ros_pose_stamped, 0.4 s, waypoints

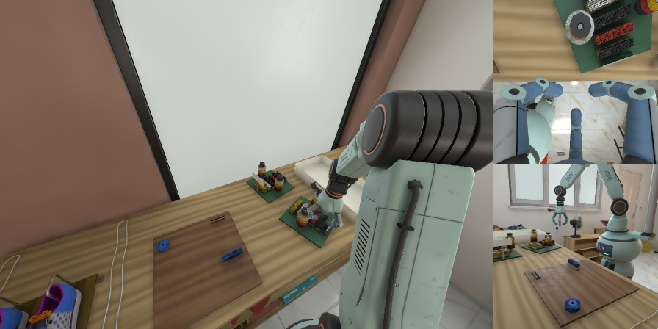R 293 -299 196, 0 0 -100, -51 -86 0, 43, tips 0 -29 133, 26 14 132, -26 15 133. Base. Camera 48 172 780, 73 -36 -58, -44 -90 0
pose: {position: {x: 0.2933, y: -0.2989, z: 0.1958}, orientation: {x: -0.965, y: 0.263, z: 0.002, w: 0.002}}
gripper: {position: 0.0432}
thumb: {thumb_x: 0.0000, thumb_y: -0.0295, thumb_z: 0.1326}
index: {index_x: 0.0258, index_y: 0.0144, index_z: 0.1324}
middle: {middle_x: -0.0255, middle_y: 0.0152, middle_z: 0.1325}
base: {forward: 0.0000, left: 0.0000, turn_left: 0.000}

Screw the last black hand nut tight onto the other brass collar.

pose: {position: {x: 0.2409, y: -0.2931, z: 0.1996}, orientation: {x: -0.965, y: 0.263, z: 0.005, w: 0.001}}
gripper: {position: 0.0433}
thumb: {thumb_x: 0.0000, thumb_y: -0.0294, thumb_z: 0.1326}
index: {index_x: 0.0257, index_y: 0.0144, index_z: 0.1325}
middle: {middle_x: -0.0256, middle_y: 0.0154, middle_z: 0.1328}
base: {forward: 0.0002, left: 0.0000, turn_left: 0.000}
